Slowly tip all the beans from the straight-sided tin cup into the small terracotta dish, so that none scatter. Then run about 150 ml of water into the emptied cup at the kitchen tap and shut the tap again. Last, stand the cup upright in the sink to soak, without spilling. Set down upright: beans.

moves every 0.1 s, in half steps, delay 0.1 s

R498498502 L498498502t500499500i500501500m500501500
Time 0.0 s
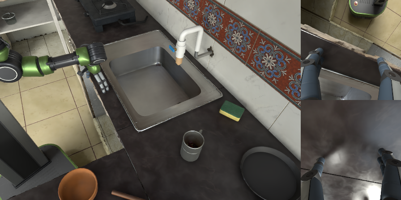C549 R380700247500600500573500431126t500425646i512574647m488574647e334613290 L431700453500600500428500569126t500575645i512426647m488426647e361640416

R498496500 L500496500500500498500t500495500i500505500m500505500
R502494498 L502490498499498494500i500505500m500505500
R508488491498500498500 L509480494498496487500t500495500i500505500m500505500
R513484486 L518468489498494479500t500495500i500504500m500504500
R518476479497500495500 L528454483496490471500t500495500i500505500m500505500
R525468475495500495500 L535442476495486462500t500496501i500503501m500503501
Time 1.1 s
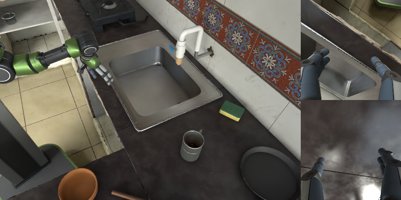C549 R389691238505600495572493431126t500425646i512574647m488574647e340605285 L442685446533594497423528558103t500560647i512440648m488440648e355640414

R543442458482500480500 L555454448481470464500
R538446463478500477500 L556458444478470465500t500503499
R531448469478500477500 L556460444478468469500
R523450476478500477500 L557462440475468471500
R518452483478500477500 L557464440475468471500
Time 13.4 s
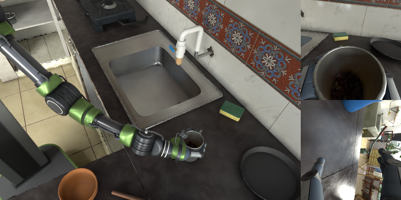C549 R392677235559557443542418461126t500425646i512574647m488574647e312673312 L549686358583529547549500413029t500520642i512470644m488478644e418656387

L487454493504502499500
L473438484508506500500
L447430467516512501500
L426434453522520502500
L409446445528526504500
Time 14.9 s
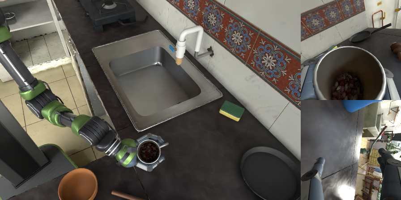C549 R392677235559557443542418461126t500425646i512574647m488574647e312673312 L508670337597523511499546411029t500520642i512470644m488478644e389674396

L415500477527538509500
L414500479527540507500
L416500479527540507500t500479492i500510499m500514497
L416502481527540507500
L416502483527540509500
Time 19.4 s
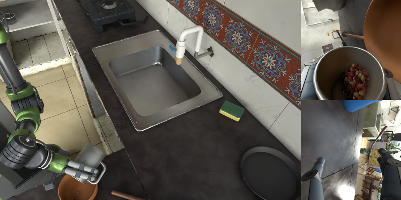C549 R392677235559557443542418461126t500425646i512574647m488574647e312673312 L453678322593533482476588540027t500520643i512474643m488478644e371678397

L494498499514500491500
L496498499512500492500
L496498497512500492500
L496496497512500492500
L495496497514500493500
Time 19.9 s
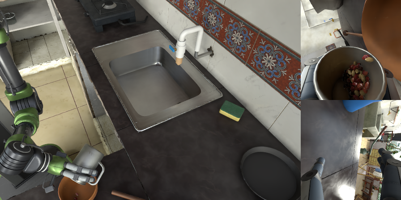C549 R392677235559557443542418461126t500425646i512574647m488574647e312673312 L453678322595529485481586548027t500520643i512474643m488478644e371678396

L496498499514500491500
L496498497514500491500
L496498497512500490500
L496498497512500492500
L494500499512500492500
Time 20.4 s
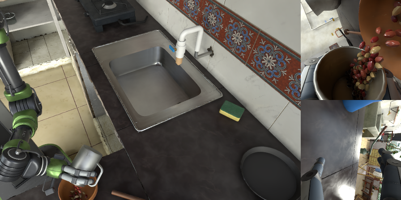C549 R392677235559557443542418461126t500425646i512574647m488574647e312673312 L452678321596524488487582556027t500520643i512474643m488478644e371677394

L496500499514500493500
L496500499514500493500
L496500497512500492500
L496500497512500492500
L496500499509500494500
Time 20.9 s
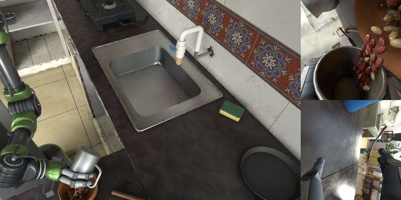C549 R392677235559557443542418461126t500425646i512574647m488574647e312673312 L451678320597520489491577563027t500520643i512474643m488478644e370677393

L496500499
hold
hold
hold
hold
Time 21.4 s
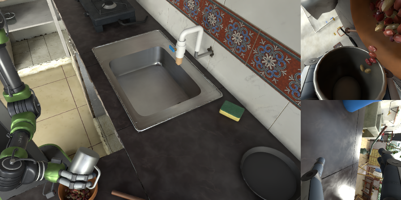C549 R392677235559557443542418461126t500425646i512574647m488574647e312673312 L451678320598518490493575565027t500520643i512474643m488478644e370677393

hold
hold
hold
hold
hold
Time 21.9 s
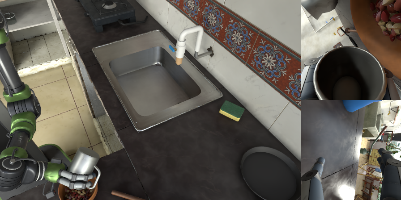C549 R392677235559557443542418461126t500425646i512574647m488574647e312673312 L451678320598518490493575565027t500520643i512474643m488478644e370677393

hold
L502498502
hold
hold
hold
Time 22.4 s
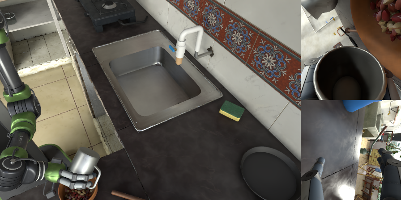C549 R392677235559557443542418461126t500425646i512574647m488574647e312673312 L451678320598518490493575565027t500520643i512474643m488478644e370677393

hold
L504494511498498500500
L512490523494498499500
L526484542488496500500
L543480562481494502500
L558476585475490503500
L571474602469488502500
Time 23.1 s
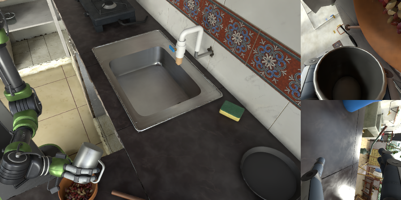C549 R392677235559557443542418461126t500425646i512574647m488574647e312673312 L455676325598518491491579561027t500520643i512474643m488478644e371678396

L577478613463486501500
L582482618459486500500
L582488622457484502500
L582494622455484501500
L582500622455484501500
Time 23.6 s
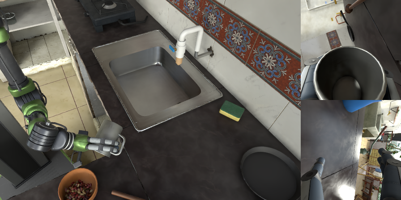C549 R392677235559557443542418461126t500425646i512574647m488574647e312673312 L471673347598518495485591538027t500520643i512474643m488478644e370679406

L580506622453482499500
L578510620453482499500
L576512619453482499500
L575516617453482499500
L571518616453482499500
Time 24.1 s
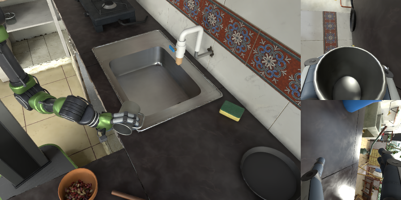C549 R392677235559557443542418461126t500425646i512574647m488574647e312673312 L488674371598517501483598505027t500520643i512474643m488478644e369680412

L569522616452482496500
L567522615452482496500
L565526613452482496500
L564526611454482497500
L562528610454482497500
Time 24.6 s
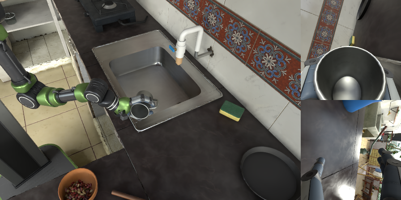C549 R392677235559557443542418461126t500425646i512574647m488574647e312673312 L503679394598518508485594470027t500520643i512474643m488478644e371680414

L560528610454482497500
L558530609452482496500
L556532607452484495500
L556534605452482495500
L555536605454482495500
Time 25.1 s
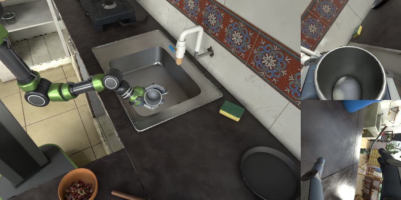C549 R392677235559557443542418461126t500425646i512574647m488574647e312673312 L516685416597519513493579439027t500520643i512474643m488478644e378679417

L553536602454482495500
L549540600454482497500
L548540595454482497500
L547540593454482497500
L545540591454482495500
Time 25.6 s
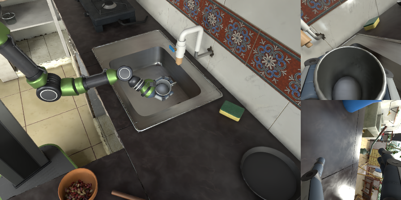C549 R392677236559557443542418461126t500425646i512574647m488574647e312673312 L527694437596521519504555417027t500520643i512474643m488478644e388676422

L544540588454480495500
L541542582454480497500
L538542577454480497500
L535542568454480497500
L531540561456480497500
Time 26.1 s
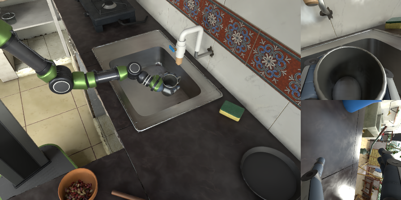C549 R392677236559557443542418461126t500425646i512574647m488574647e312673312 L536703454594525524517525405027t500520643i512474643m488478644e400671430

L525540548464482499500
L520540535471486500500
L514544521
L510548510
L505542505
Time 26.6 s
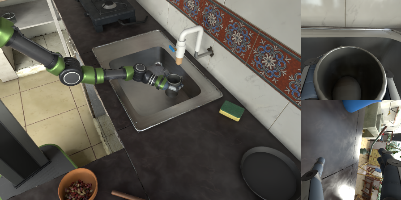C549 R392677236559557443542418461126t500425646i512574647m488574647e312673312 L542712464591531527528501404027t500520643i512474643m488478644e411664436

L502532500498500500500
L500522500
L498514500
L496508499
hold
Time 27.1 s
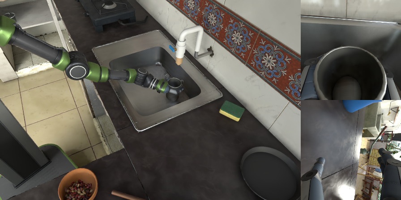C549 R392677236559557443542418461126t500425646i512574647m488574647e312673312 L543720464591531527528500404027t500520643i512474643m488478644e418659439

hold
hold
hold
L498504500
L496508499
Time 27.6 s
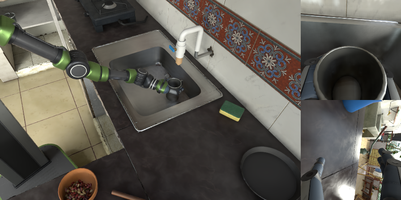C549 R392677236559557443542418461126t500425646i512574647m488574647e312673312 L543720464591531527528500404027t500520643i512474643m488478644e418658439

L496508499
hold
hold
hold
hold
L496506499t500480493i500509500m500514497
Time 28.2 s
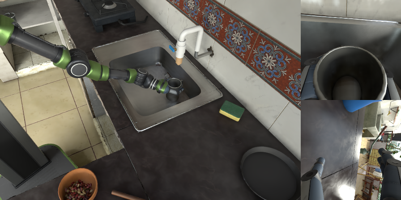C549 R392677235559557443542418461126t500425646i512574647m488574647e312673312 L543720464591531527528500404027t500520643i512474643m488478644e420657439

L496502499t500493498i500503500m500505499
Lt500501500i500499500m500499500
L494500499t500501500i500498500m500498500
L492498498t500501500i500497500m500497500
L490494498t500502500i500497500m500497500
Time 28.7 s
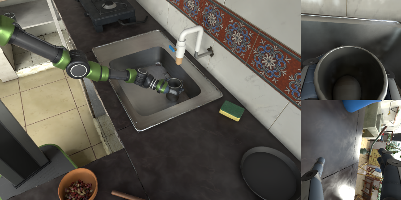C549 R392677236559557443542418461126t500425646i512574647m488574647e312673312 L543720464591531527528500404034t500524643i512470643m488476644e419658439

L489490496t500516501i500486502m500485501
L487484495t500529501i500476502m500473502
R496498499500500498500 L485478495t500538500i500467501m500470502
L484474497t500525500i500477501m500477501
L484470497t500511500i500491500
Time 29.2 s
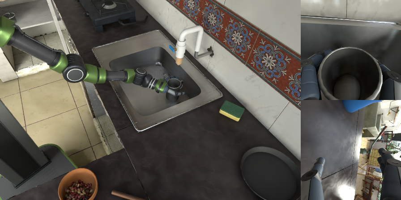C549 R392677235559557443542418461126t500425646i512574647m488574647e312673312 L541718464591531527528500404095t500557645i512442646m488448647e414662437

R498500502 L482466496t500501501i500501501
L480460496
L477452493
L473446493i500501500
L467440491i500501500
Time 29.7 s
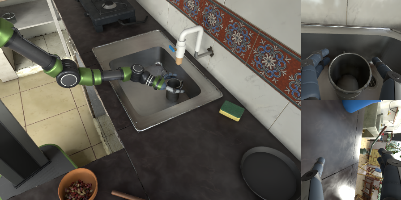C549 R392677236559557443541418461126t500425646i512574647m488574647e312673312 L538711463591531527528500404105t500562646i512439647m488440647e406667434

L463434491
L461430490
L457428489
L457430489
L457434489
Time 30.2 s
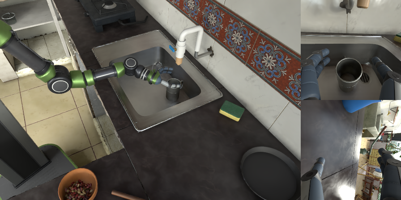C549 R392677236559557443541418461126t500425646i512574647m488574647e312673312 L531698461591531527528500404105t500561646i512440647m488440647e396673430

L462438488
L465446491
L471458492
L478472496
hold
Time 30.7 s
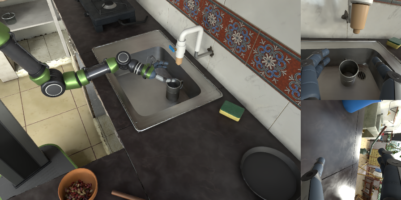C549 R392677236559557443541418461126t500425646i512574647m488574647e312673312 L524687459591531527528500404105t500561646i512440647m488440647e389676428

L494492499
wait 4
L496496497
hold
hold
hold
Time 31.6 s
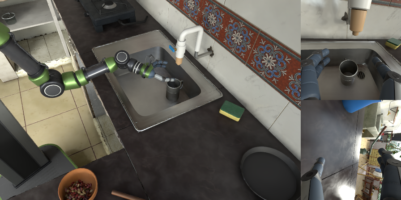C549 R392677236559557443541418461126t500425646i512574647m488574647e312673312 L523686458591531527528500404104t500561646i512440647m488440647e388676427

L494494499504500501500t500497500i500504500m500504500
L492492498508502502500t500489500i500511500m500512500
L486486497518502504500t500489500i500512500m500512500
L482482496525504505500t500489500i500512500m500512500
L477476493535506507500t500489500i500512500m500512500
L473472491541508510500t500489500i500510500m500505500
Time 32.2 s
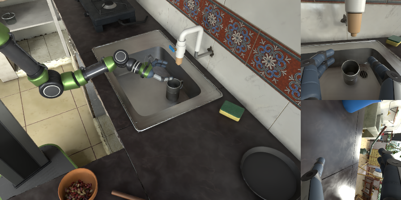C549 R392677236559557443541418461126t500425646i512574647m488574647e312673312 L522684458591530528527510404079t500549646i512453647m488454647e387676427

L471468490545508511500t500496500i500505500m500505500
L469464490547508511500t500495500i500504500m500504500
L469464490549506512500t500495499i500504499m500505499
L469462492549506512500t500497500i500502500m500502500
L469462492549506512500t500494499i500505500m500505500
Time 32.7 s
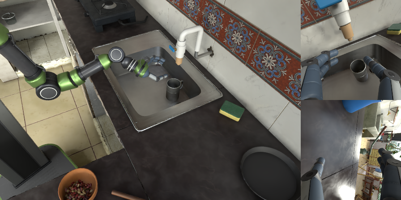C549 R392677236559557443541418461126t500425646i512574647m488574647e312673312 L516678456590527533520542411060t500539645i512462646m488462646e384677425

L471460490548506514500t500501500i500499500m500500501
L473458491548506514500t500501500i500499500
L475456491548506514500m500498500
L477454491548506514500
L481452492548506516500
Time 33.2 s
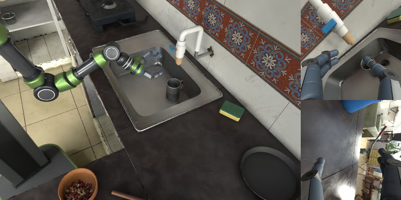C549 R392677236559557443541418461126t500425646i512574647m488574647e312673312 L511670454590523537511571430059t500539645i512462646m488462647e383678423

L485450493548504516500
L489450494546504515500
L491448494545504517500
L493446495545506517500
L495446495547506518500
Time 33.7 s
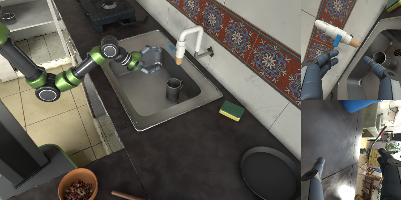C549 R392677236559557443541418461126t500425646i512574647m488574647e312673312 L509660453589521541499590457060t500539645i512462646m488462647e386677422

L497446495545504517500
L497450495542504516500
L499454496536502515500
L499464496528502512500
L498474498519502508500
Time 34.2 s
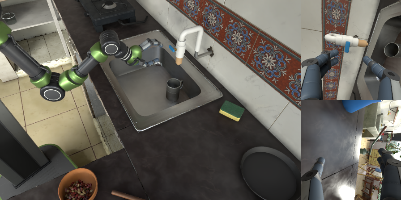C549 R392677236559557443541418461126t500425646i512574647m488574647e312673312 L509651452588518544487598485060t500539645i512462646m488462647e393675421

hold
hold
L496496499502500500500
hold
hold
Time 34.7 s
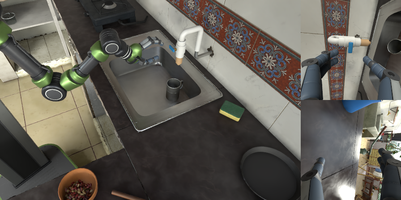C549 R392677236559557443541418461126t500425646i512574647m488574647e312673312 L509648451588518545484598492060t500539645i512462646m488462647e395674420

hold
L502500509t500495500i500505500m500508500
L509502516m500510500
L522506533t500495500i500505500m500505500
L534510544t500495500i500505500m500505500
L540512547t500495500i500505500
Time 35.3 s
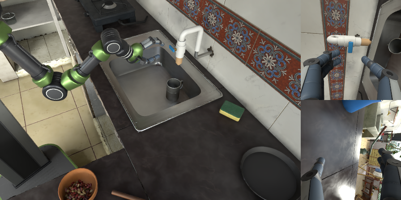C549 R392677236560557443541418461126t500425646i512574647m488574647e312673312 L510649453588518545484598492050t500534645i512466646m488469647e396674421

L540512545t500499500i500501500m500501500
L538512534t500494499i500504499m500505499
L535512527t500498500i500502500m500501500
L525512517t500495499i500504499m500504499
L516514511t500501500i500501500m500499500
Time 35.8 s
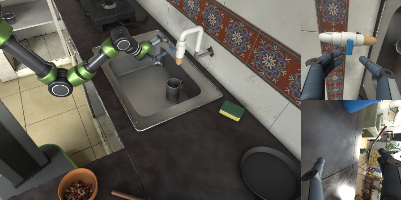C549 R392677236560557443541418461126t500425646i512574647m488574647e312673312 L519652462588518545484598492039t500528645i512471646m488473646e401671424

L507518505
L502520502
L498518502
L496518501i500501500
Li500504500
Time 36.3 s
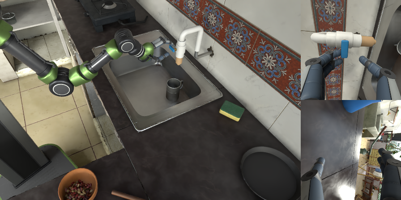C549 R392677236560557443541418461126t500425646i512574647m488574647e312673312 L522655463588517545485598492041t500529645i512469647m488473646e402671425

Li500507500
L498506502i500510499
Li500512499
Li500514498
Li500515498
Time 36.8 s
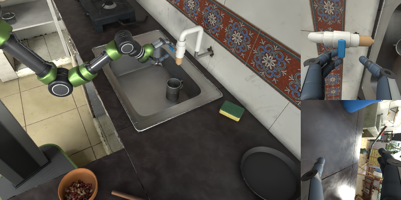C549 R392677236560557443541418461126t500425646i512574647m488574647e312673312 L521657463588517545485599492044t500529645i512464648m488472646e401671424

Li500516497
Li500517497
L496508499i500518496
L494514499i500518496
L494518499i500519496
L492516498i500520495
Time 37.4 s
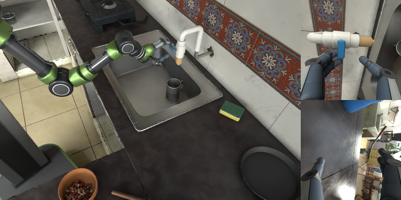C549 R392677236559557443541418461126t500425646i512574647m488574647e312673312 L522657463588517545485599492043t500529645i512466648m488472646e401671425

Li500522495
Li500524494
Li500525493
Li500526493
Li500527492
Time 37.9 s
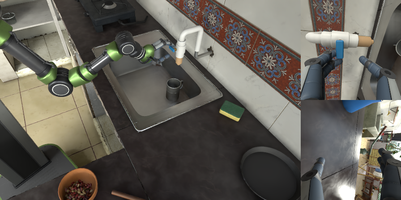C549 R392677236560557443541418461126t500425646i512574647m488574647e312673312 L522658463588517545485599492043t500529645i512465648m488472646e401671424

Li500528492
Li500529491
Li500529491
L490514498i500530490
L490522498i500530490
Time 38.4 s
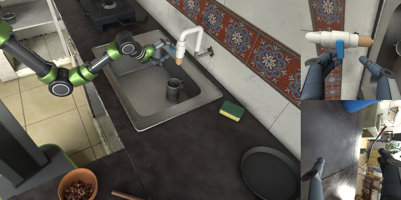C549 R392677236560557443541418461126t500425646i512574647m488574647e312673312 L522658463588517545485599492042t500529645i512467647m488472646e401671425

L491524496i500530490
L489522496i500531490
hold
Li500531489
Li500531489
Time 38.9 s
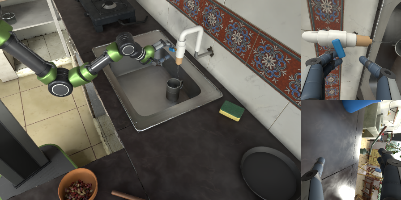C549 R392677236560557443541418461126t500425646i512574647m488574647e312673312 L522659464588517545485599491041t500529645i512469647m488472646e401672425

hold
hold
hold
L487494493i500530488
L486476489
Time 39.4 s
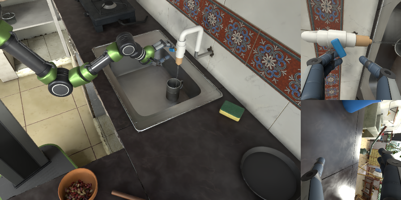C549 R392677236559557443541418461126t500425646i512574647m488574647e312673312 L522660464588517545485598491040t500529645i512471647m488472646e401672425

L485458471
L487450453
L496456448i500520489
L508470453i500517490
L514490470i500510494
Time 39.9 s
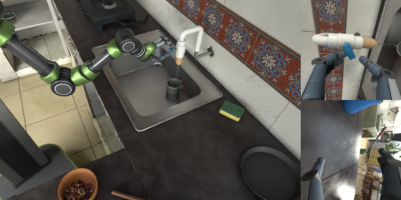C549 R393676236560557443541418461126t500425646i512574647m488574647e312673312 L522653461587518545484598491033t500529645i512486643m488472646e403670424

R502500500 Li500506497
Li500503499
R503498505 L506510499i500500501
R504500503 L506508501i500498502
R502500502 Li500496504
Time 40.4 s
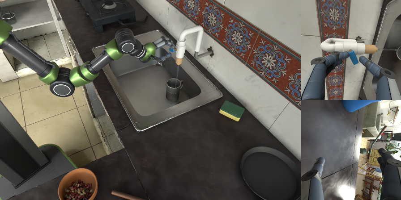C549 R392677235560557443541418460126t500425646i512574647m488574647e312673312 L523651456588517545485599492032t500529645i512487640m488472646e405670423

Li500494505
Li500491506
L505504503i500489505
Li500491503
hold
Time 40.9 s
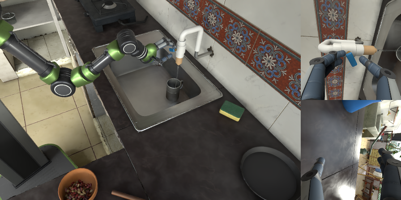C549 R393677236559557443541418461126t500425646i512574647m488574647e312673312 L525652456588518545484598492037t500529645i512478646m488472646e405670423

Li500497500
L494496499
hold
R498500500
hold
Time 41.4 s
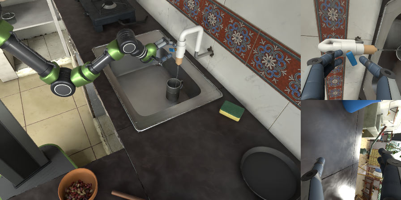C549 R392677236560557443541418461126t500425646i512574647m488574647e312673312 L524652457588518545484598492040t500529645i512472647m488472646e405670423

hold
hold
hold
hold
hold
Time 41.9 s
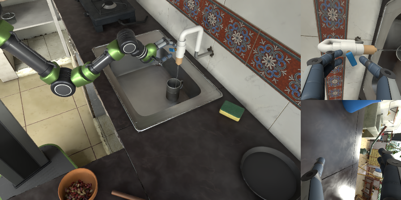C549 R392677236559557443541418461126t500425646i512574647m488574647e312673312 L524652457588518545484598492040t500529645i512472647m488472646e405670423

hold
hold
hold
hold
hold
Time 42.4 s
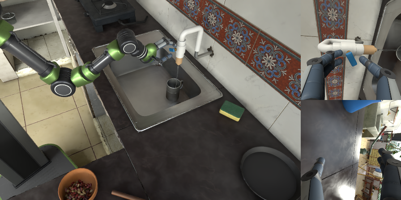C549 R392677236559557443541418461126t500425646i512574647m488574647e312673312 L524652457588518545484598492040t500529645i512472647m488472646e405670423

hold
hold
hold
hold
hold
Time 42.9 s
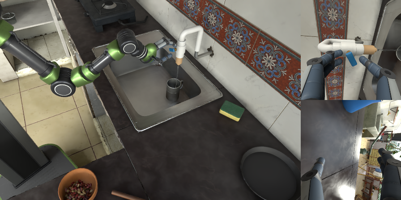C549 R392677236559557443541418461126t500425646i512574647m488574647e312673312 L524652457588518545484598492040t500529645i512472647m488472646e405670423

hold
hold
hold
hold
hold
